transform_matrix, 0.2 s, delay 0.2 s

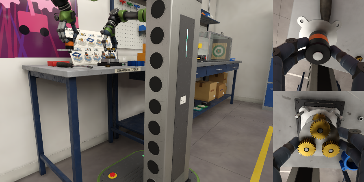R 424 -81 960, 1 0 -100, 16 -99 0, 60, tips 0 -39 145, 12 39 147, -12 38 147. L 375 225 996, 0 0 -100, 28 -96 0, 33, tips 0 26 145, 12 -23 146, -12 -25 146. Base. Camera -521 670 918, 67 -72 -20, -73 -68 1
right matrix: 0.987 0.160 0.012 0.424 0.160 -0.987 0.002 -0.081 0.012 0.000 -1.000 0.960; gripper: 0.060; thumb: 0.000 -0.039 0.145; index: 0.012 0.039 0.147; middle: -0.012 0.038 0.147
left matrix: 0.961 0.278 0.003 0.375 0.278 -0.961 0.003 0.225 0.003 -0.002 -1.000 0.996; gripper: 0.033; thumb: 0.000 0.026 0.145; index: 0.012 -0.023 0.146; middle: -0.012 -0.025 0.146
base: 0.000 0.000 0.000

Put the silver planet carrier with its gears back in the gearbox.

right matrix: 0.987 0.160 0.021 0.423 0.160 -0.987 -0.001 -0.081 0.021 0.004 -1.000 0.949; gripper: 0.045; thumb: 0.000 -0.021 0.142; index: 0.012 0.024 0.144; middle: -0.012 0.023 0.145
left matrix: 0.961 0.278 0.003 0.375 0.278 -0.961 0.003 0.225 0.004 -0.002 -1.000 0.998; gripper: 0.018; thumb: 0.000 -0.002 0.133; index: 0.012 -0.002 0.138; middle: -0.012 -0.001 0.137
